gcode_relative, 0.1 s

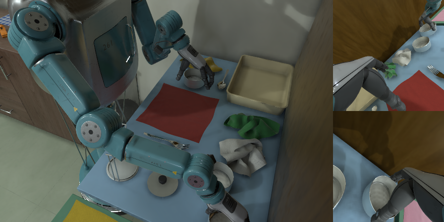R 659 -311 843, 0 0 -100, 99 -14 0, 96, tips 15 -13 122, 21 103 125, 4 99 125. L 405 62 1004, 0 0 -100, -100 0 0, 96, tips 15 12 123, 21 -106 124, 4 -106 125. Base. Camera 626 -660 1582, -30 65 -70, 91 41 0

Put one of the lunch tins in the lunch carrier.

T1 G91 G1 X0.1 Y0.2 Z3.3 A0.0 B0.0 C0.0 S84.4
